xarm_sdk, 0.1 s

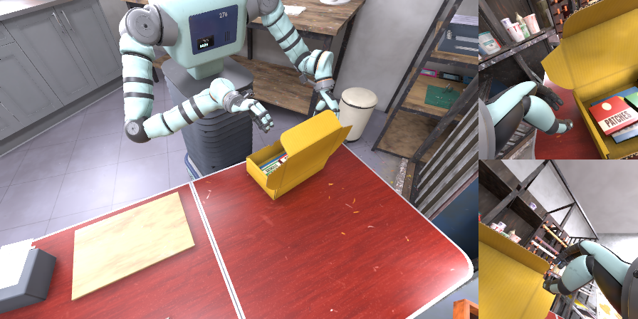R 538 -92 240, 84 15 -53, 55 -18 82, 34, tips 13 16 105, 17 63 105, 4 63 105. L 535 151 124, 6 -41 -91, -99 -17 1, 30, tips 13 -18 105, 18 -61 105, 3 -60 106. Base. Camera 893 -396 636, -57 34 -75, 55 83 -5
right.set_servo_cartesian([537.6, -91.9, 239.8, 122.9, -13.5, 91.9])
right.set_gripper_position(356)
right.move_thumb(12.9, 16.3, 104.5)
right.move_index(17.5, 62.6, 105.3)
right.move_middle(3.6, 62.7, 105.2)
left.set_servo_cartesian([535.3, 151.1, 123.5, 179.5, -24.4, -80.0])
left.set_gripper_position(313)
left.move_thumb(13.0, -18.3, 104.5)
left.move_index(17.7, -61.0, 105.4)
left.move_middle(3.3, -60.1, 105.5)
base.move(0.0, 0.0, 0.0)

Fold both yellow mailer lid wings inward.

right.set_servo_cartesian([525.7, -121.0, 230.0, 126.4, -22.1, 92.3])
right.set_gripper_position(360)
right.move_thumb(13.1, 16.5, 104.6)
right.move_middle(3.5, 62.8, 104.9)
left.set_servo_cartesian([538.3, 161.3, 127.7, 180.7, -31.0, -77.5])
left.set_gripper_position(187)
left.move_thumb(13.9, -30.2, 101.5)
left.move_index(17.7, -53.0, 103.4)
left.move_middle(3.3, -56.1, 103.5)
